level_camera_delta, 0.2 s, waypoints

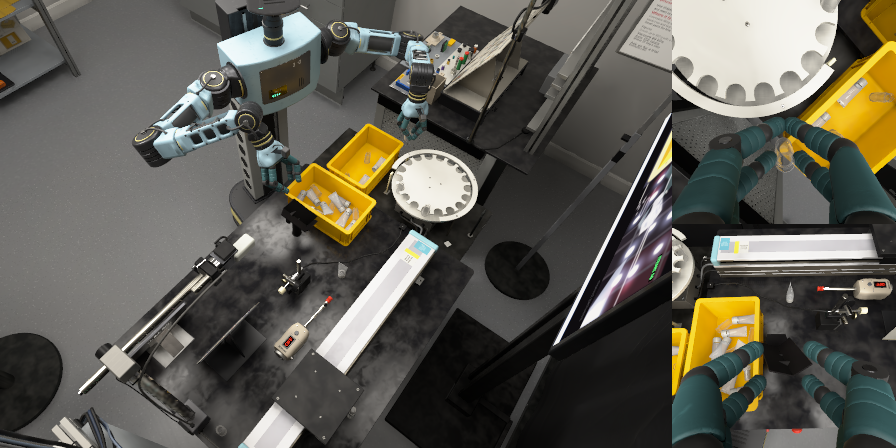R -83 1045 786, 45 82 -35, -61 0 -79, 36, tips 19 -26 131, 19 26 131, -19 26 131, -19 -26 131. L 320 1133 1085, 2 98 -20, -99 0 -14, 0, tips 19 7 131, 19 -6 131, -19 -15 131, -19 17 131. Base. Camera 2110, 5 85 53, 100 -5 0

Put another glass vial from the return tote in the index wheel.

R500500500500500500501t500500500i500500500m500500500r500500500 L528491484499476498500t500498499i500504498m500504499r500496499
